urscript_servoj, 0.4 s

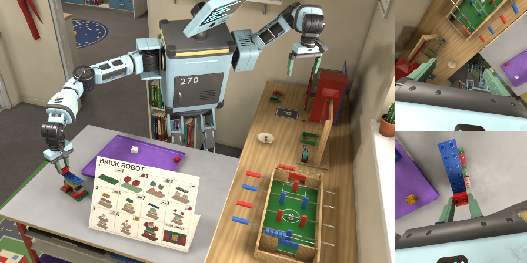R joints 106 73 -111 54 -77 73 -61, 424 -694 117, 0 1 -100, 64 -77 -1, 30. L joints -11 143 39 76 134 -98 20, 473 353 512, 0 0 -100, 0 -100 0, 110. Torso joints 479. Base. Camera 1686 -426 1175, -78 21 -59, 24 97 3
servoj([1.8495, 1.2721, -1.9345, 0.9379, -1.3386, 1.2779, -1.0682]) # right
rq_move(185) # right
servoj([-0.1980, 2.4941, 0.6817, 1.3275, 2.3450, -1.7170, 0.3539]) # left
rq_move(0) # left
set_torso([0.479])
set_base([0.000, 0.000, 0.0000])

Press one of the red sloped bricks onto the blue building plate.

servoj([1.8489, 1.2765, -1.9335, 0.9401, -1.3396, 1.2778, -1.0707]) # right
rq_move(255) # right
set_base([0.000, 0.000, -0.0001])
